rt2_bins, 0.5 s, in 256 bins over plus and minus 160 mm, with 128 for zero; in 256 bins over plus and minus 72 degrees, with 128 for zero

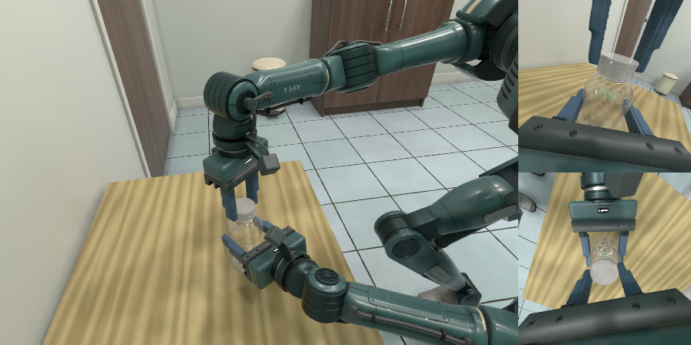R 606 -39 664, 0 0 -100, 74 67 0, 45. L 609 -43 590, 50 -85 -14, -86 -51 1, 65. Camera 621 391 1044, -9 -81 -58, -99 14 -4

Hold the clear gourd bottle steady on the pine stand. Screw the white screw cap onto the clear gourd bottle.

0 128 128 128 127 128 39 167 128 128 128 128 128 128 112
